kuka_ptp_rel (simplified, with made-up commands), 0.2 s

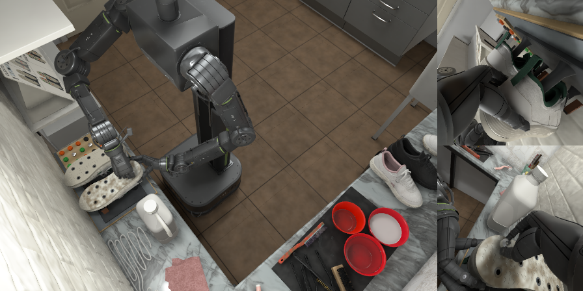R joints 63 13 -96 93 59 -44 12, 396 124 186, -7 -1 -100, 26 97 -3, 7, tips 13 26 105, 13 53 106, 6 38 58, -9 35 52, -18 34 47. L joints -20 19 -26 89 -10 32 -77, 390 94 124, 100 0 7, -1 100 0, 66, tips 13 7 104, 17 -70 106, 3 -74 105, -10 -75 102, -23 -72 92. Torso joints 862. Base. Camera 463 710 1271, -32 -37 -87, -76 65 0

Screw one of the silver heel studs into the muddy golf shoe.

R: GRIP(13.5)
R: SET_thumb({thumb_x -1.4, thumb_y -2.3, thumb_z 0.1})
R: SET_index({index_x 0.2, index_y 3.2, index_z 0.0})
L: GRIP(50.9)
